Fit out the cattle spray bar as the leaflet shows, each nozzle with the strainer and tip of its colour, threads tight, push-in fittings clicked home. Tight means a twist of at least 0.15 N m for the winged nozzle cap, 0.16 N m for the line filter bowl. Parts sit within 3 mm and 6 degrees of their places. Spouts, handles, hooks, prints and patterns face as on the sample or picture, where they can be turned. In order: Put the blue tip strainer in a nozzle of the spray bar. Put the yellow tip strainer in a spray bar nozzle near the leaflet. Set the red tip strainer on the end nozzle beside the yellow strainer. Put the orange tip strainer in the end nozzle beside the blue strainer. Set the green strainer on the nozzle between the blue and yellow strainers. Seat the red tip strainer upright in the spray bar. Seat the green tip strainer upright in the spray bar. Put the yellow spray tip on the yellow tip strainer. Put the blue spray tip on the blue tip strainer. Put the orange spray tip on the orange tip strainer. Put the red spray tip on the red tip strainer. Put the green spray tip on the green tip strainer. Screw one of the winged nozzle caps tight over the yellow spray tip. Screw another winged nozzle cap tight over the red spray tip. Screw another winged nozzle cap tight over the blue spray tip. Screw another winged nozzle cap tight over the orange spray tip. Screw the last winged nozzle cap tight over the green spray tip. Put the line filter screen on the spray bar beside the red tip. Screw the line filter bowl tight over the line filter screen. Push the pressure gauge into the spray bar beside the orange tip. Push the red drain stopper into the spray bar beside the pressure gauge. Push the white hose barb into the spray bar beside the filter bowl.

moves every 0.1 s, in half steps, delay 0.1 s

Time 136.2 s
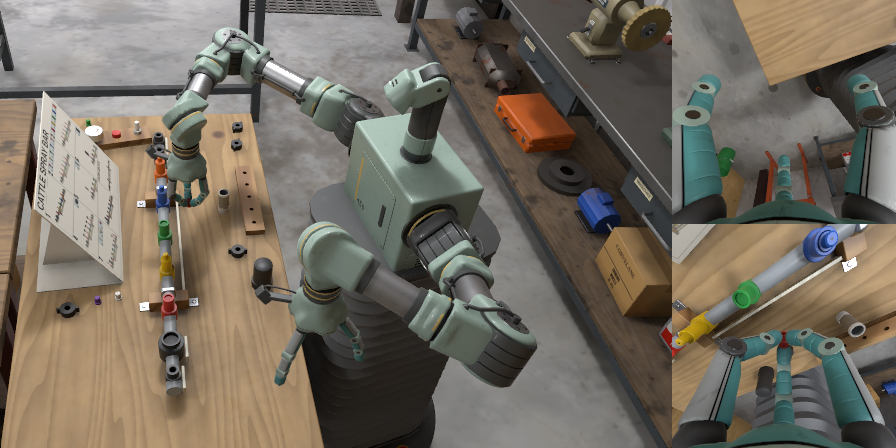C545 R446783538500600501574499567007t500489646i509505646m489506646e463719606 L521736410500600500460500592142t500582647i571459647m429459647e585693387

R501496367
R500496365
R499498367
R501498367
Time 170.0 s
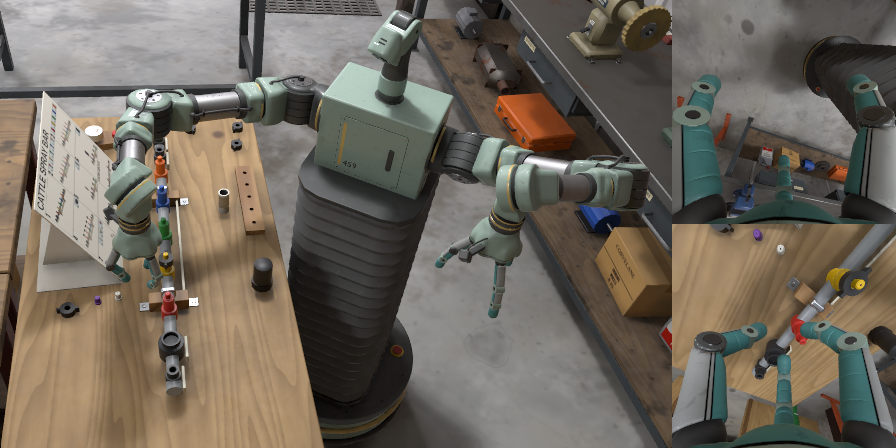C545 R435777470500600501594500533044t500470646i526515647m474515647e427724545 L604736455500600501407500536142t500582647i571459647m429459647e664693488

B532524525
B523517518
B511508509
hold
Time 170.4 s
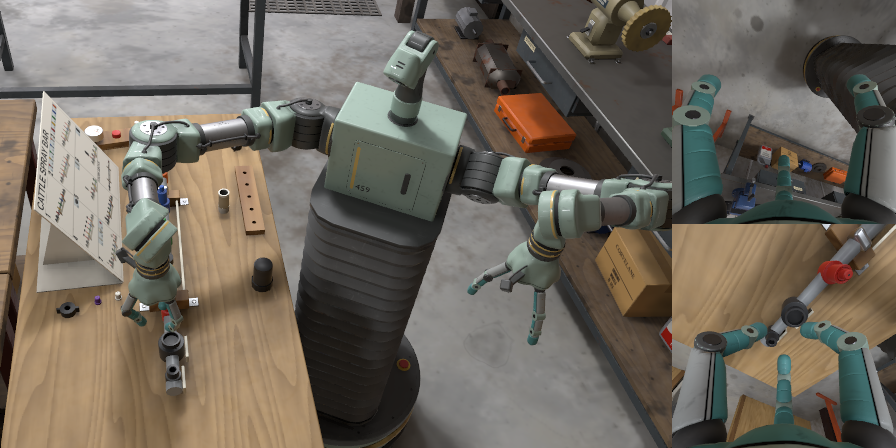C545 R447776447500600501592500539044t500470646i526515647m474515647e434724519 L617736444500600500404500529142t500582647i571459647m429459647e676693479

hold
hold
hold
hold
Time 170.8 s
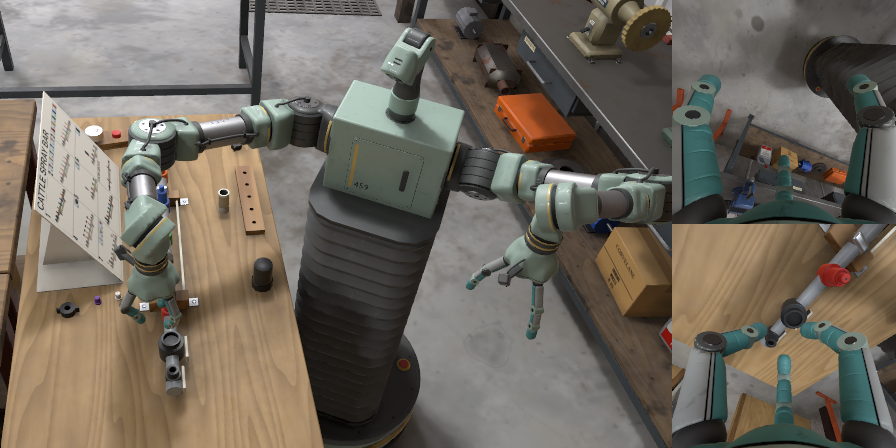C545 R446776450500600500592500539044t500470646i526515647m474515647e434724518 L616735446500600500405500530142t500582647i571459647m429459647e676693479

hold
hold
hold
R498496509498500500500
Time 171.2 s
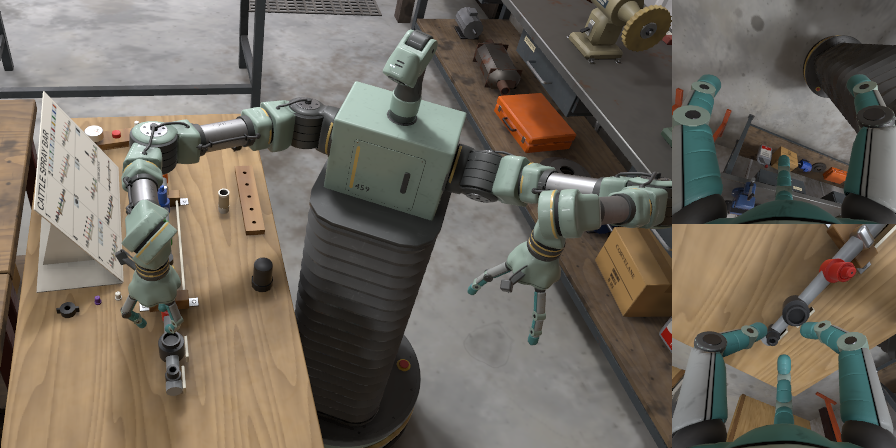C545 R447776448500600500592500539044t500470646i526515647m474515647e435724517 L617736444500600500404500529142t500582647i571459647m429459647e676693479

hold
hold
R493488506500494500500
R482480510500486500500
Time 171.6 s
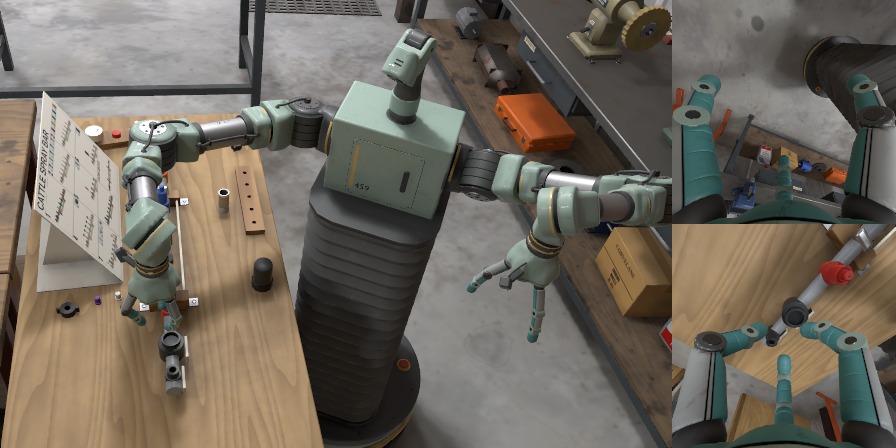C545 R446776449500600500592500539044t500470646i526515647m474515647e434724518 L616736445500600500404500529142t500582647i571459647m429459647e676693479

R457480526500472500500
R433488540500462500500
R415494550500456500500
R409498551500454500500
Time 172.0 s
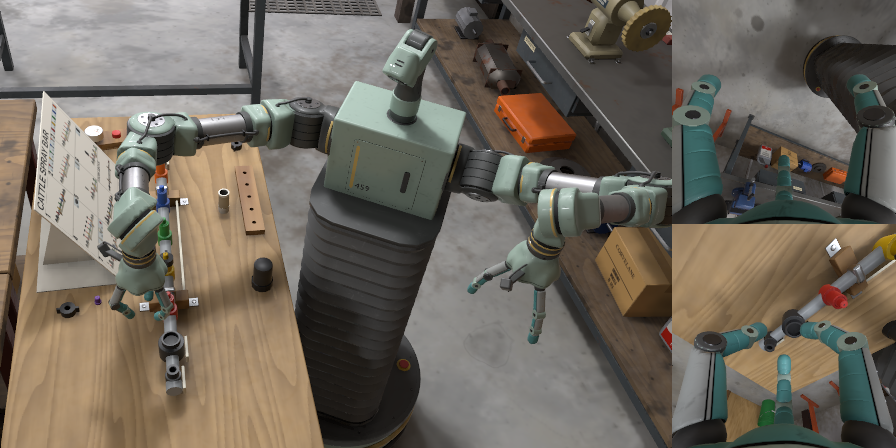C545 R438773453500600500584500555044t500470646i526515647m474515647e432722522 L617736444500600500404500529142t500582647i571459647m429459647e676693479

R409500549500452500500
R411502549500452500500
R412506548500452500500
R413512550500452500500
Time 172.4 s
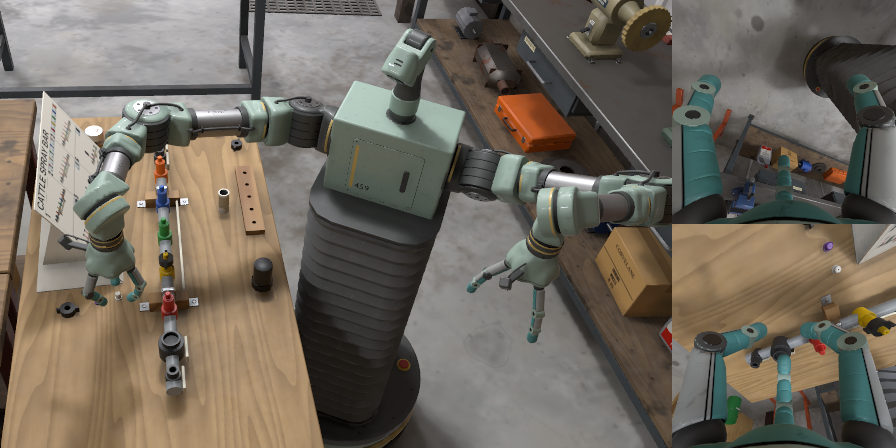C545 R422774461500600500565500576044t500470646i526515647m474515647e428721530 L616736445500600500404500529142t500582647i571459647m429459647e676693479

R412518548500452502500
R414524548500454502500
R418534547500454500500
R424544544500452500500
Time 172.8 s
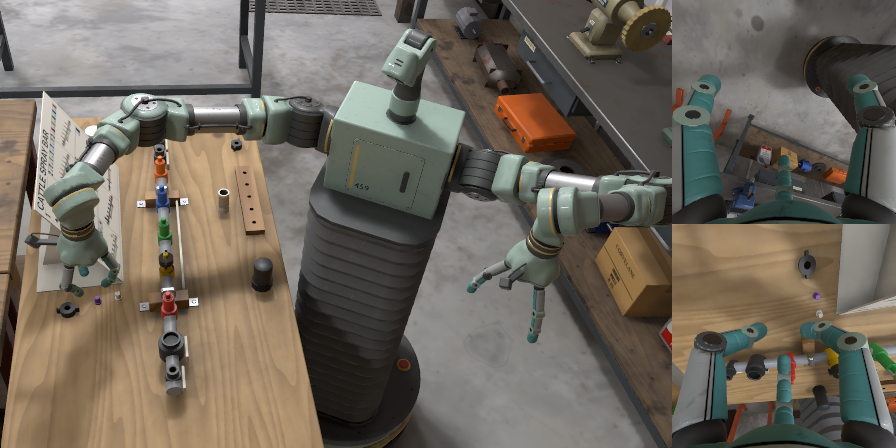C545 R406778469500600500541500591044t500470646i526515647m474515647e426722536 L616736445500600500404500529142t500582647i571459647m429459647e676693479

R429556540500452500500
R438566534498452500500
R449578530498452502500
R460584523498452502500
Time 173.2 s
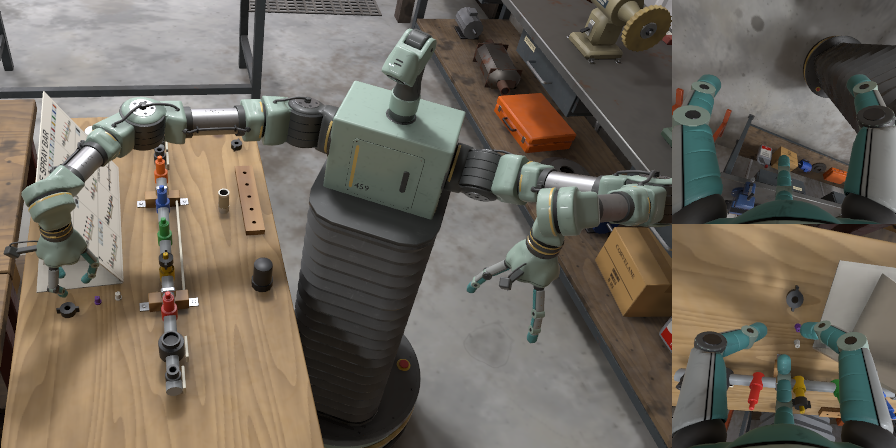C545 R393788475501600500512500599044t500470646i526515647m474515647e425726539 L616736445500600500404500529142t500582647i571459647m429459647e676693479

R473588518500454502500
R484586512500458500500
R495568507500468500500
R501546504500480500500
